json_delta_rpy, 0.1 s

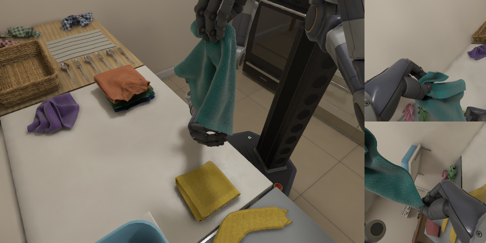R 390 327 980, -46 80 37, 85 53 -7, 0, tips 16 38 125, 22 50 126, 4 46 125, -13 47 121, -28 49 110. L 433 309 1232, 36 0 -93, -93 -2 -36, 1, tips 19 -42 122, 21 -59 127, 5 -56 126, -12 -50 122, -27 -50 109. Base. Camera 574 693 1415, -16 -68 -71, -97 23 0

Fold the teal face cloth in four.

{"left": {"grip": 0.00}, "base": {"forward": -2.4, "left": 0.1, "turn_left": 2.7}}
